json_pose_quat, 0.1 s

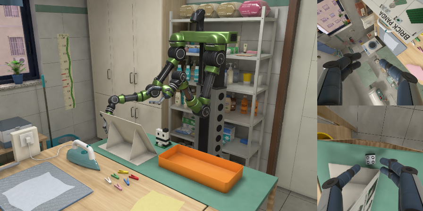R 717 -228 75, 0 -1 -100, -87 -50 0, 45, tips 0 -31 145, 12 31 147, -12 31 146. L 606 216 423, 91 -32 -27, -1 62 -78, 41, tips 0 30 145, 12 -28 146, -12 -29 146. Base. Camera 1385 1555 840, -51 -81 -29, -85 53 0
{"right": {"position": [0.717, -0.228, 0.075], "rotation": [0.004, 0.866, -0.499, 0.005], "gripper": 0.045, "thumb": [0.000, -0.031, 0.145], "index": [0.012, 0.031, 0.147], "middle": [-0.012, 0.031, 0.146]}, "left": {"position": [0.606, 0.216, 0.423], "rotation": [0.483, -0.238, 0.760, -0.364], "gripper": 0.041, "thumb": [0.000, 0.030, 0.145], "index": [0.012, -0.028, 0.146], "middle": [-0.012, -0.029, 0.146]}, "base": [0.000, 0.000, 0.000]}

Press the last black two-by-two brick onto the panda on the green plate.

{"right": {"position": [0.715, -0.225, 0.063], "rotation": [0.000, 0.861, -0.508, -0.002], "thumb": [0.000, -0.031, 0.146]}, "left": {"position": [0.617, 0.279, 0.469], "rotation": [0.533, -0.397, 0.630, -0.402], "middle": [-0.012, -0.028, 0.146]}}
